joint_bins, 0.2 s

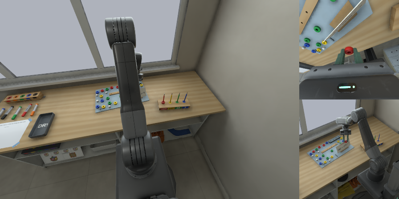R joints 1 51 71 12 80 24, 556 -25 164, -36 21 -91, -49 -87 -1, 27. Torso joints 485. Base. Head -11 49. Camera -91 -16 764, 64 -13 -76, -20 -98 0

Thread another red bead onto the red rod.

141 124 134 116 130 104 0 128 128 128 128 128 128
